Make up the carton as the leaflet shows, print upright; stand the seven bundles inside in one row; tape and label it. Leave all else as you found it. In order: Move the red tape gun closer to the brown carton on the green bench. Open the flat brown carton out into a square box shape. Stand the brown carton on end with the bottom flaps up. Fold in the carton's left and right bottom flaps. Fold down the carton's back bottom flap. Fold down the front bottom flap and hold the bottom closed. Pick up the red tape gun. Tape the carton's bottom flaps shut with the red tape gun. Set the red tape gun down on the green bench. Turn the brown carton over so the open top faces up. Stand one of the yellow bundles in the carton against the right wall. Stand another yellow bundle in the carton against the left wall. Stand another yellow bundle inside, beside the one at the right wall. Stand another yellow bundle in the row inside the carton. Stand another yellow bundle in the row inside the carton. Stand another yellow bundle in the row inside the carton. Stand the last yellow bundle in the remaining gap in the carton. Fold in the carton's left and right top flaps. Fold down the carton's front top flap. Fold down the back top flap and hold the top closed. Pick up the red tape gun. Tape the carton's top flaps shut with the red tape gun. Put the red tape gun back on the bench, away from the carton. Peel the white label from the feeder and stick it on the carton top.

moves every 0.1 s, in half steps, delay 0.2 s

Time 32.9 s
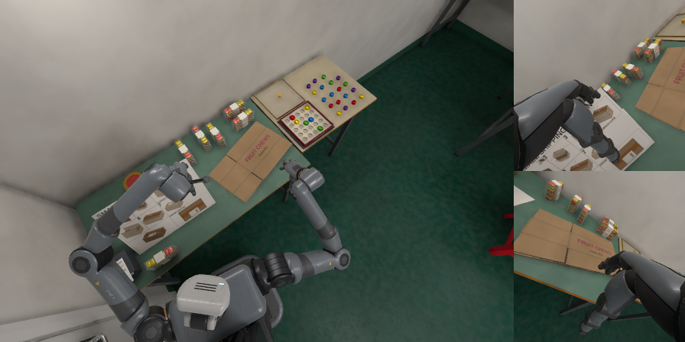C567 R532757351501600500456500590096t517487622i529606624m506607625r482607621e574762265 L428716332500600500544500410096t517513622i529394623m506393625r482393621e368691259

hold
E510501
E535502
E568504
E599505
E619507
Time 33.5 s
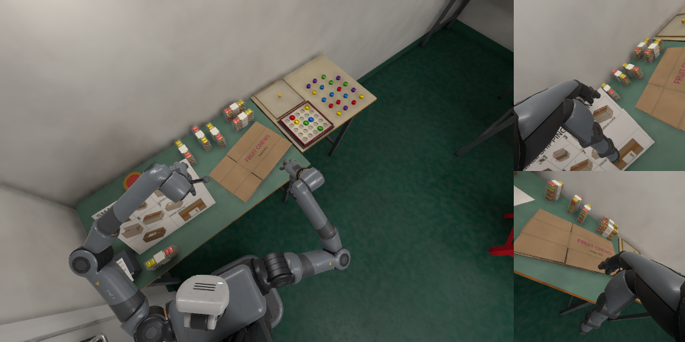C567 R532757351501600500456500590096t517487622i529606624m506607625r482607621e574762265 L428716332500600500544500410096t517513622i529394623m506393625r482393621e368691259

E621507
E604506
E572504
hold
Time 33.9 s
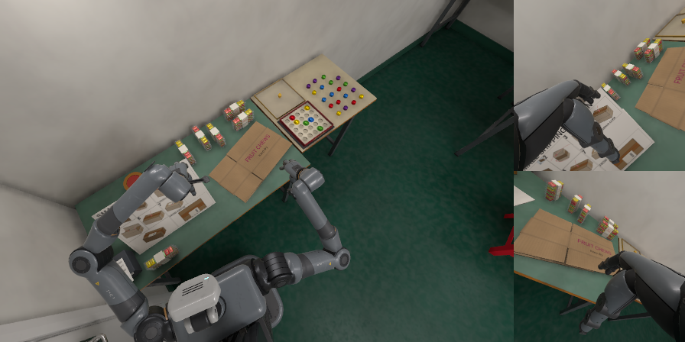C567 R532757351501600500456500590096t517487622i529606624m506607625r482607621e574762265 L428716332500600500544500410096t517513622i529394623m506393625r482393621e368691259

hold
hold
hold
hold
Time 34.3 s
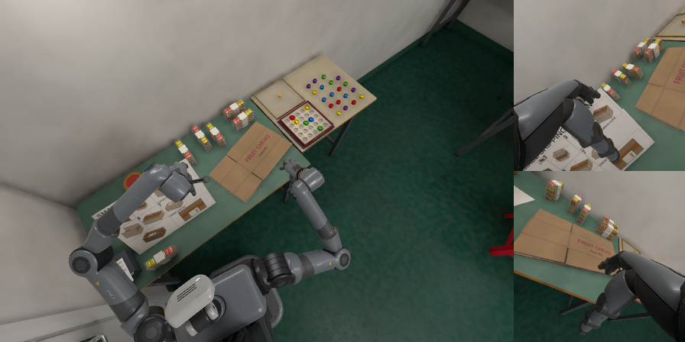C567 R532757351501600500456500590096t517487622i529606624m506607625r482607621e574762265 L428716332500600500544500410096t517513622i529394623m506393625r482393621e368691259

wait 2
R500496500 L500496500
R500488500e500488500 L500488500e500488500
R500476500e500476500 L500476500e500476500
R500464500e500464500 L501464498e500464500
R498456499e500458503 L500456497e500458500
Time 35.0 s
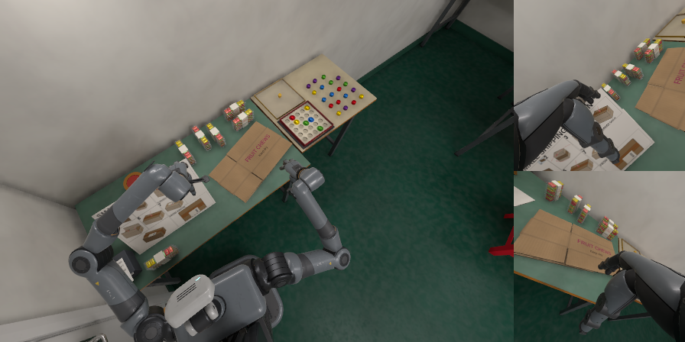C567 R532756351501600500456500590096t517487622i529606624m506607625r482607621e574761265 L428714332500600500544500410096t517513622i529394623m506393625r482393621e368690259

R500446500e501454506 L498448499e503454500
R500452500e500456503 L499452502e501456498
R500458500e500460500 L500458500e500458500
R501462498e500460497 L500460500e500460500
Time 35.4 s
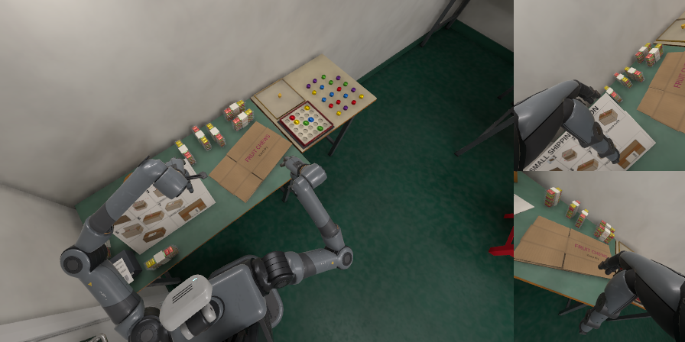C567 R532746351501600500456500590096t517487622i529606624m506607625r482607621e575752266 L428705332499600500544500410096t517513622i529394623m506393625r482393621e369682259

R500458500e500460500 L500458500e500460500
R500460500e500460500 L500460500e500460500
R500460500e500460500 L500462500e500462500
R500458500e500460500 L500460500e500460500
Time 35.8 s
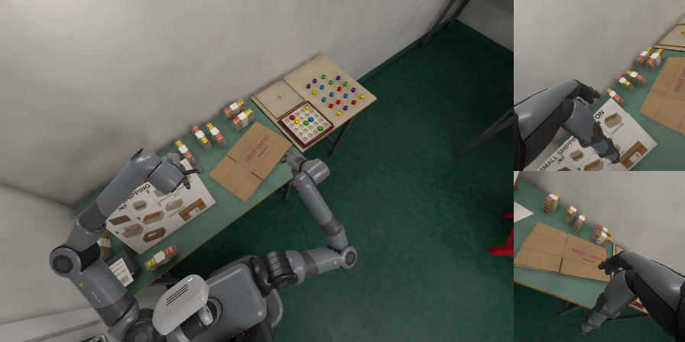C567 R532737351501600500456500590096t517487622i529606624m506607625r482607621e575743266 L428695332500600500544500410096t517513622i529394623m506393625r482393621e369672259

R500462500e498460499 L500462500e500460500
R498460499e498460499 L498458499e500458500
R498456499e500458500 L498456499e500458500
R500458500e501458498 L500458500e500458500
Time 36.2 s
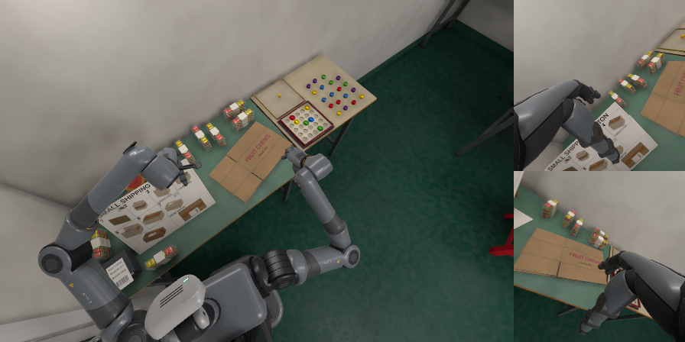C567 R532728351501600500456500590096t517487622i529606624m506607625r482607621e575735266 L428687332500600500544500410096t517513622i529394623m506393625r482393621e369664259

R500460500e501460498 L500460500e500460500
R500462500e500462500 L501462498e500460500
R500462500e500462500 L500462500e500460500
R500466500e499464494 L500466500e497464500
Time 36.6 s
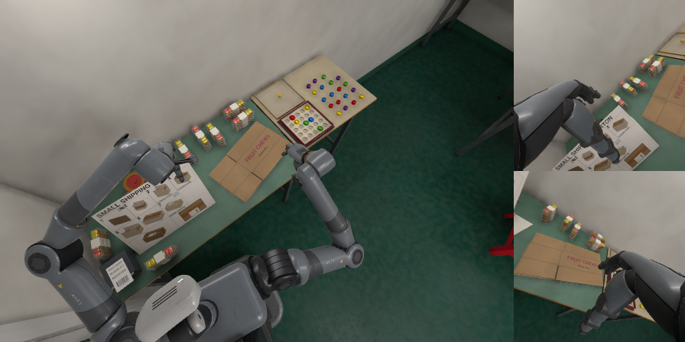C567 R532720351501600500456500590096t517487622i529606624m506607625r482607621e575725266 L428679332500600500544500410096t517513622i529394623m506393625r482393621e369655259

R500476500e499468492 L500476500e496470502
hold
hold
R500500500
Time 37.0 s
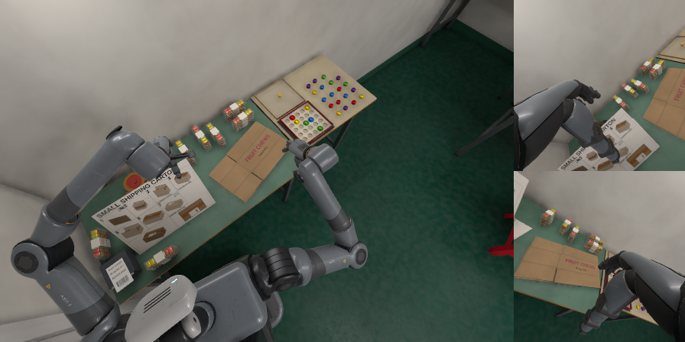C567 R532712351501600500456500590096t517487622i529606623m506607625r482607621e574718265 L428671332500600500544500410096t517513622i529394623m506393625r482393621e368647259

hold
hold
R500498497 L476498519487492500500
L453500540473484503500
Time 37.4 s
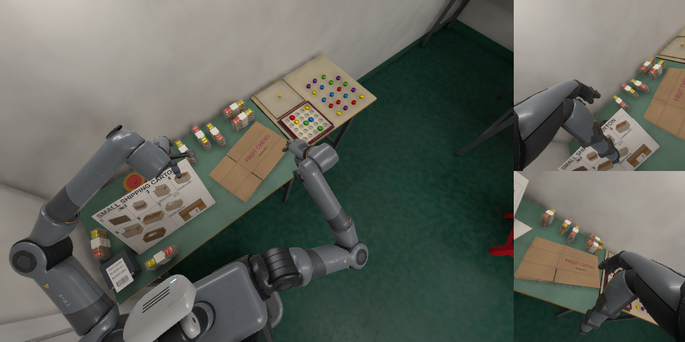C567 R532712351501600500456500590096t517487622i529606623m506607625r482607621e574717265 L428671332500600500544500410096t517513622i529394623m506393625r482393621e368646259

L444504553469482505500
L445506554469484505500e551490525
L445504551470482503500e561486528
L450500545473482503500e569492531
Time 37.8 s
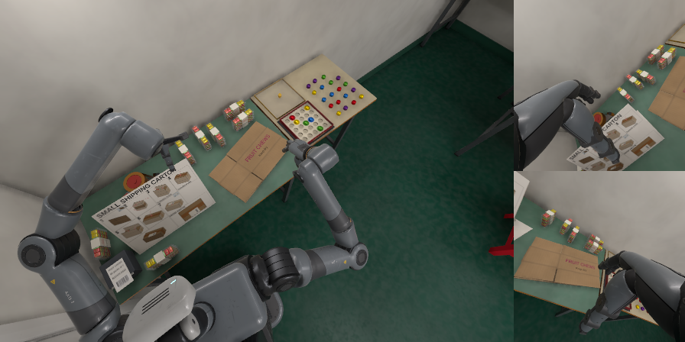C567 R532712350501600500456500590096t517487622i529606623m506607625r482607621e574717265 L422671337499599487551489414096t517513622i529394623m506393625r482393621e374646263

L469498525483490503500
L488500509
hold
hold
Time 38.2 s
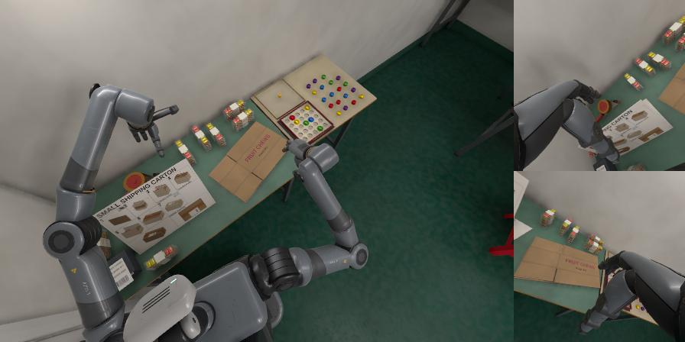C567 R532712351501600500456500590096t517487622i529606623m506607625r482607621e574717265 L411672347500593464561472426096t517513622i529394623m506393625r482393621e387644269

hold
hold
R500496500 L500496500
R500488500e500488500 L500488500e498488499
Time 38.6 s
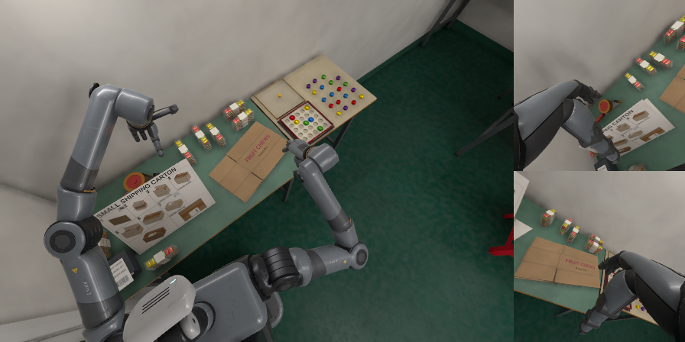C567 R532712351501600500456500590096t517487622i529606623m506607625r482607621e574717265 L410672347499594465561473426096t517513622i529394623m506393625r482393621e387644269

R500474500e500474500 L500474497e498474499
R500462500e500462500 L500462497e500462500
R498452499e500456503 L498452499e503456500
R500446500e501454506 L500448500e506452499
